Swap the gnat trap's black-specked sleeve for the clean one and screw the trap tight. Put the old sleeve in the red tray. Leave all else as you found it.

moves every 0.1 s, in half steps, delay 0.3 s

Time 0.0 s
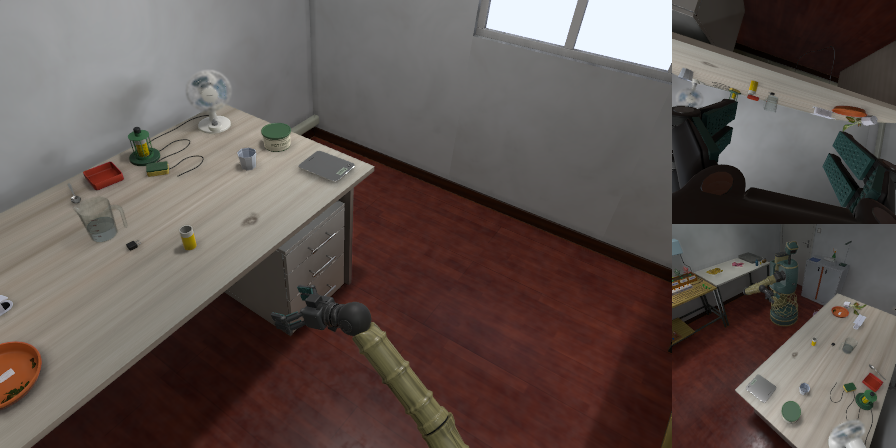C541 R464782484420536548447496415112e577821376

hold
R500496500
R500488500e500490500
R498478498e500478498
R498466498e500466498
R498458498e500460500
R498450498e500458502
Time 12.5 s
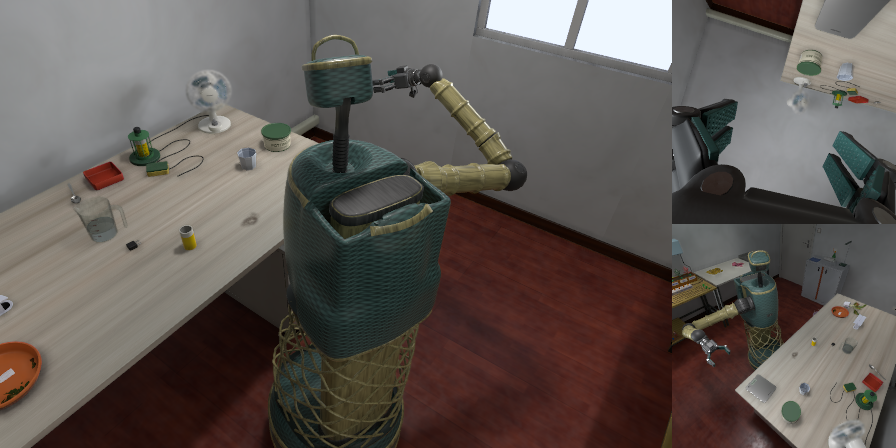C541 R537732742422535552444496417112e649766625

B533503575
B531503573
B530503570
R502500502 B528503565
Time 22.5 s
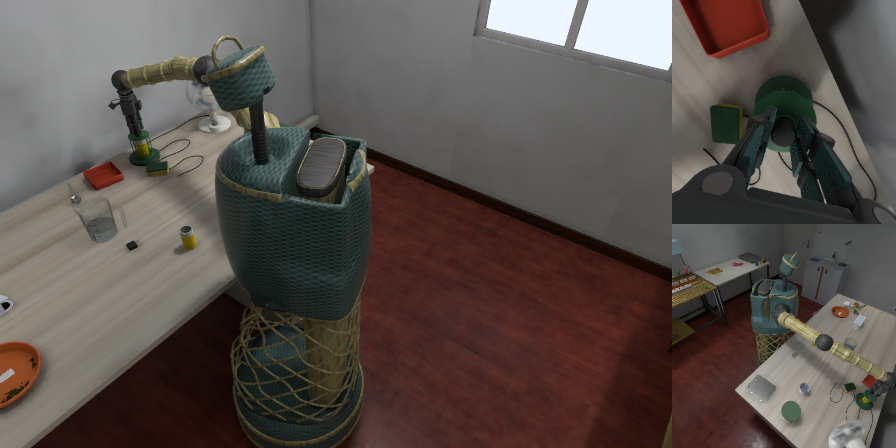C541 R270798761500600500483500599029e377709715

R500508500500422500500
R500508500500450500500
hold
hold
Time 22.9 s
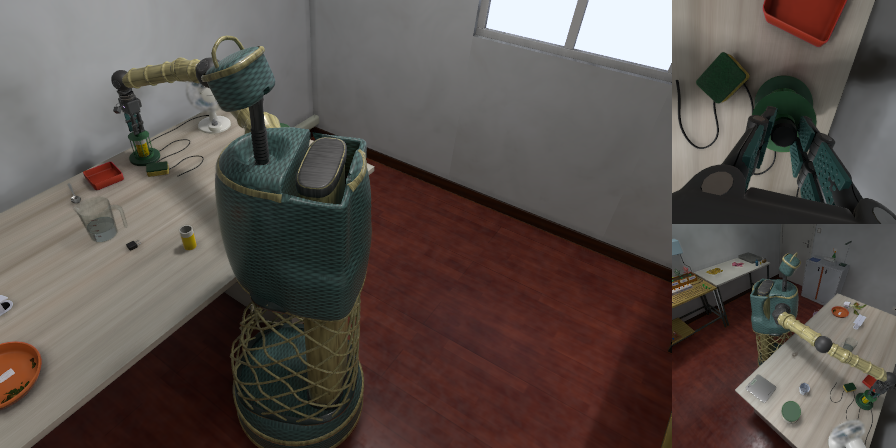C541 R270798761500600500422500562029e378712717

R500508500500456500500
R500508500500412500500
R500506500500396500500
R500506500500396500500
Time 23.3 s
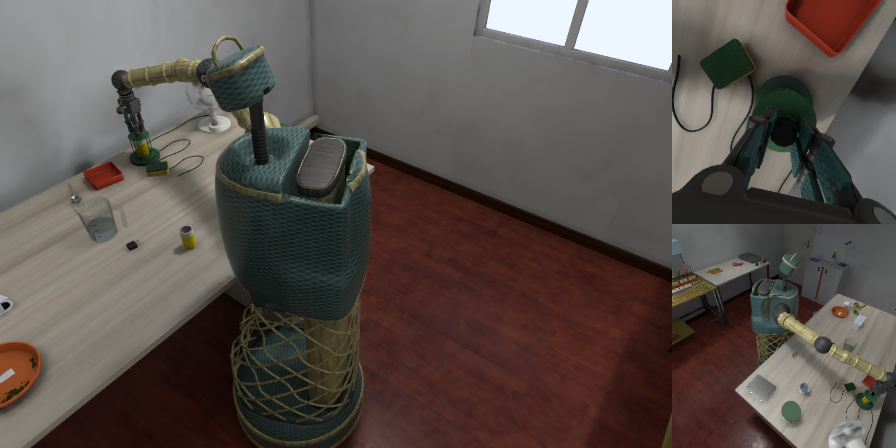C541 R270798761500600500411500546029e378713717

R500506500500396502500
R500504500500396502500
R500504500500396500500
R500502500500396500500
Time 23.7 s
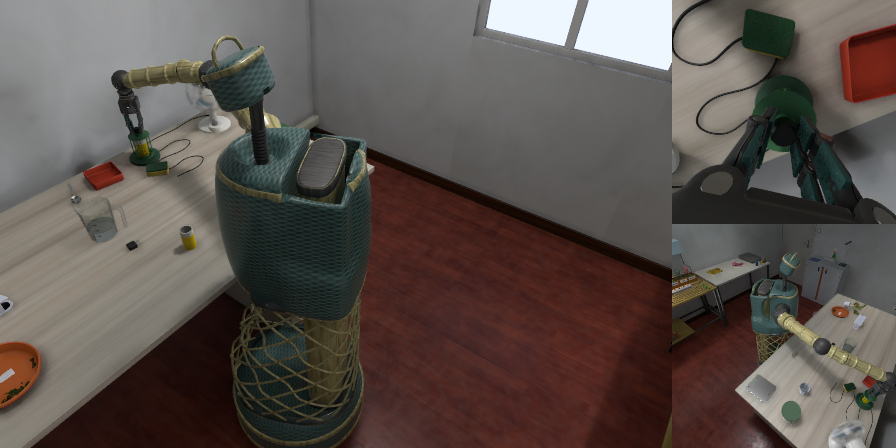C541 R270798761500600500404500472029e380715719

R498502500500396502500
R500502500500394502500
R500502500500394500500
R500500500500396500500
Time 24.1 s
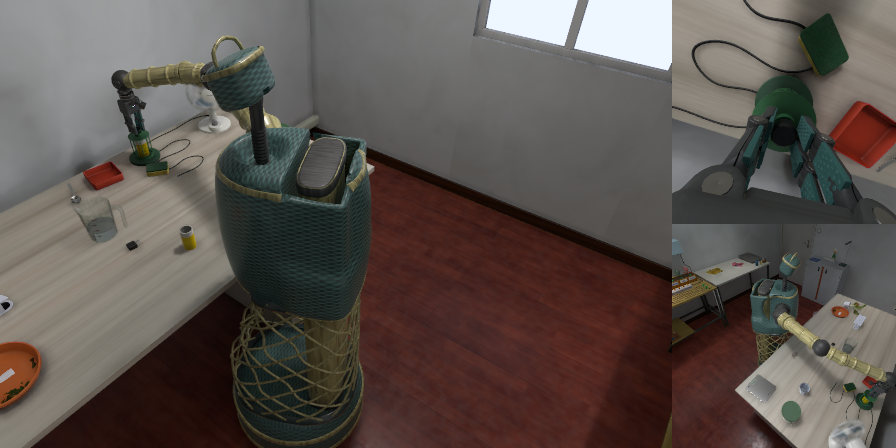C541 R270798761500600500452500412029e381717720

R498500500500396500500
R498500500500396500500
R500500500500396500500
R500500500500396500500
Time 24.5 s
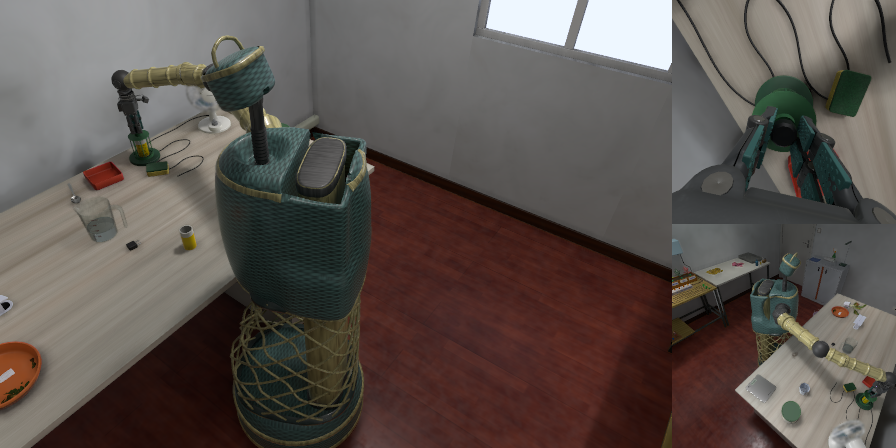C541 R270798761500600500529500404029e382719721

R500502500500398500500
R500502498500398500500
R500502498500396500500
R500502498500396500500
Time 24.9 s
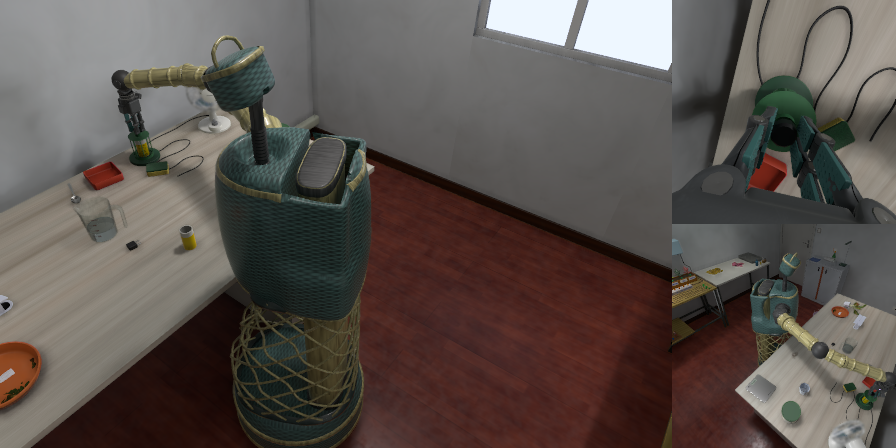C541 R270798761500600500588500453029e382721722

R500502498500398500500
R500502498500398500500
R500502498500398500500e502516504
R500502500500416500500
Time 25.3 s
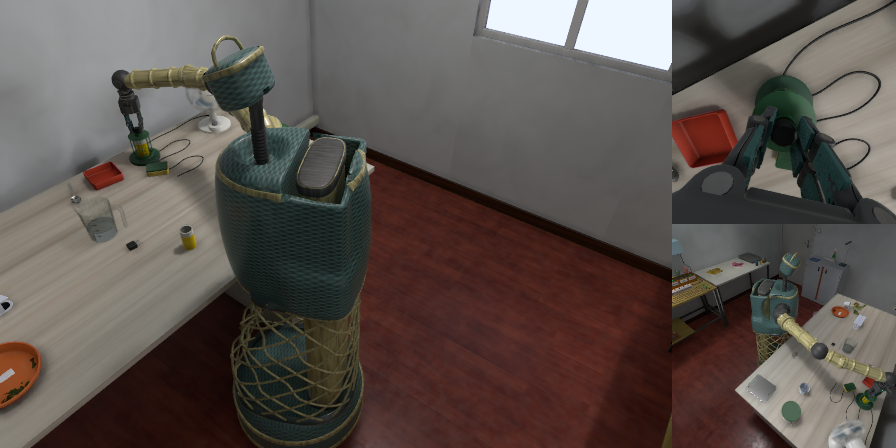C541 R270798761500600500596500530029e383723722

R502502500500438500500
R502502500500464500500
hold
hold
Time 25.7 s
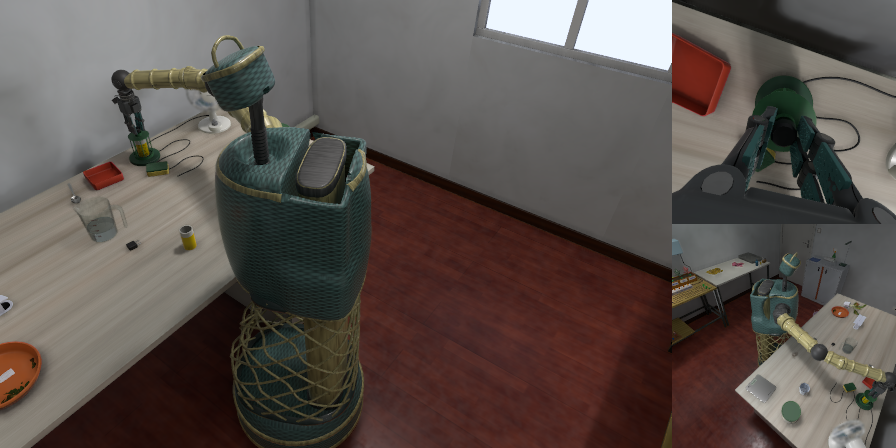C541 R270798761500600500556500583029e383725723

R500502498500500500519
hold
hold
hold
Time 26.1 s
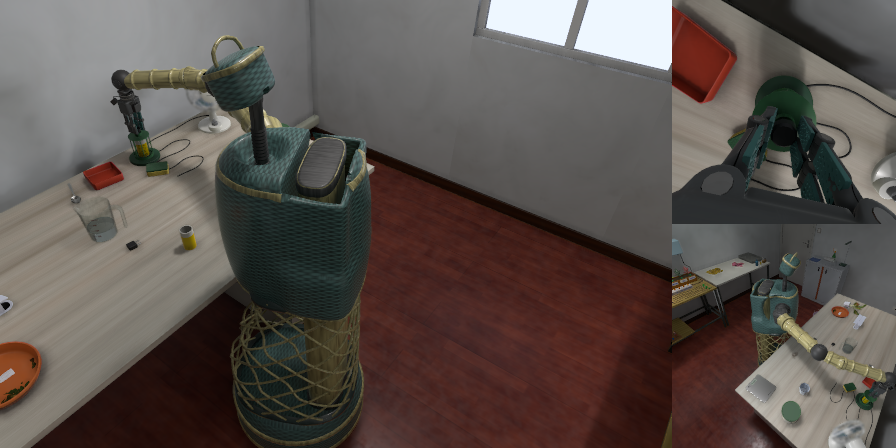C541 R270798761500600500546500589029e383726723

R502496498500506500500
R500496498500540500500
R500498500500580500500
R500498498500598500500
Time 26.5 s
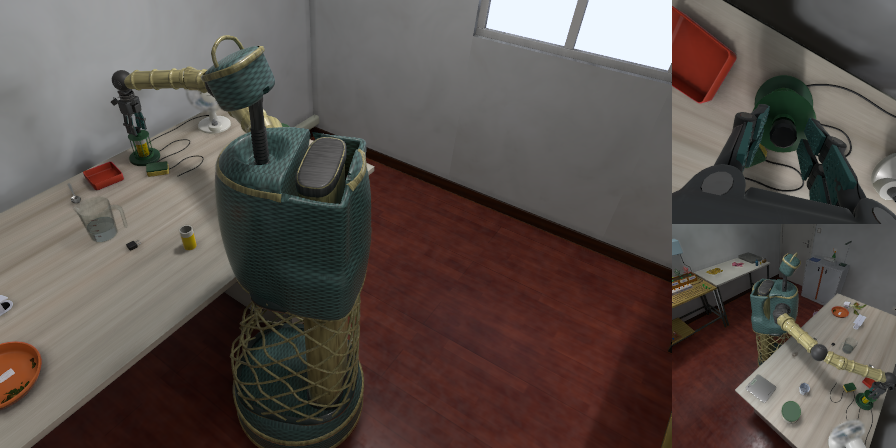C541 R270798761500600500547500589049e383726723

R500496498500600500500
R500496498500602500500
R500496498500602500500
R500498498500602500500
